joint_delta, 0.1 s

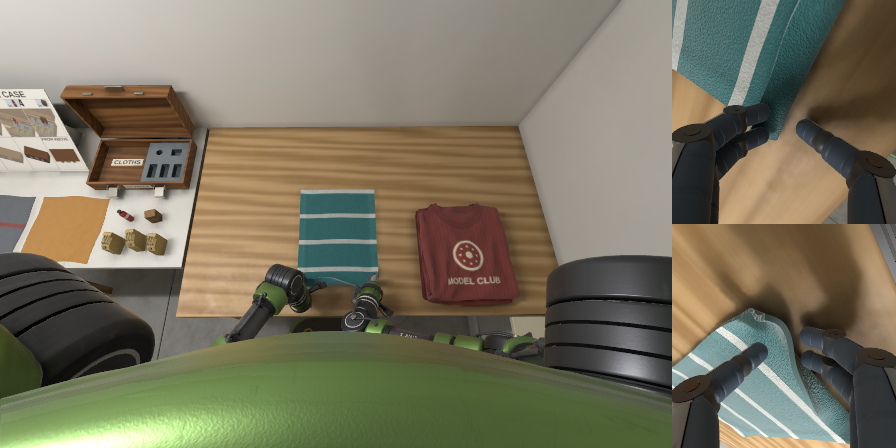R joints -74 -21 80 -60 -80 -46, 268 -95 30, 38 0 -93, -78 54 -32, 28, tips 0 -23 146, 12 22 147, -12 22 146. L joints -29 -23 91 20 -75 40, 268 105 28, 38 0 -92, -87 -35 -36, 22, tips 0 19 144, 12 -21 146, -12 -20 146. Torso joints 844. Base. Head 0 68. Camera 88 0 1025, 38 0 -93, 0 -100 0

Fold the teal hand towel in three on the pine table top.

R511489530550506459499t500500500i500500500m500500500 L512505499510438482502t500503501i500500500m500499501 B500500500 E499500
